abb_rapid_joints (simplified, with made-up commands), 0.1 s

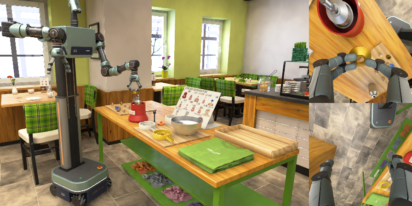R joints -3 93 119 91 -86 -61, 392 -431 439, 0 0 -100, 0 100 0, 126, tips 0 -75 146, 12 74 147, -12 74 147. L joints 18 -3 91 -3 -109 18, 509 218 228, 0 0 -100, -95 -30 0, 16, tips 0 18 131, 12 -15 130, -12 -16 131. Torso joints 932. Base. Camera 1737 -1405 562, -52 83 -21, 85 53 0
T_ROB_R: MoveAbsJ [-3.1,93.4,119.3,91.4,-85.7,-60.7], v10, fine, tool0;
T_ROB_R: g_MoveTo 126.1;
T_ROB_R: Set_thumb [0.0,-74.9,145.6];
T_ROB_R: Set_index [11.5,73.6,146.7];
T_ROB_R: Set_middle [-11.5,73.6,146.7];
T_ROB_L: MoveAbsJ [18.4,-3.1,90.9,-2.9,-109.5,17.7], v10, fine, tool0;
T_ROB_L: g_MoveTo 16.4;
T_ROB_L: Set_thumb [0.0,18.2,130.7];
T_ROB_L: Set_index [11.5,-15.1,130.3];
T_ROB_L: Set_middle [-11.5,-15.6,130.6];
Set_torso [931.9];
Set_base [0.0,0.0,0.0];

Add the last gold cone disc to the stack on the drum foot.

T_ROB_R: MoveAbsJ [-3.2,93.4,119.3,91.5,-85.6,-60.7], v10, fine, tool0;
T_ROB_L: MoveAbsJ [26.3,-7.5,81.6,-6.9,-107.9,18.9], v400, fine, tool0;
T_ROB_L: g_MoveTo 1.8;
T_ROB_L: Set_thumb [0.0,2.2,119.7];
T_ROB_L: Set_index [11.5,-3.1,124.3];
T_ROB_L: Set_middle [-11.5,-2.6,122.6];
